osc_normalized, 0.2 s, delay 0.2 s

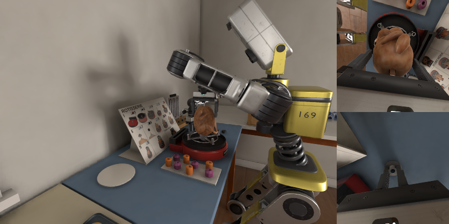R 472 -224 18, -1 0 -100, -14 -99 0, 20. L 328 -34 212, -1 0 -100, 100 3 -1, 110. Base. Camera 63 768 435, 51 -83 -24, -86 -51 -3

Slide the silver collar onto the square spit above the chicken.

[-0.004, 0.008, 0.013, 0.000, 0.000, 0.000, 1.00, 0.006, 0.011, 0.229, -0.001, -0.001, 0.015, -1.00, 0.000, 0.000, 0.000]
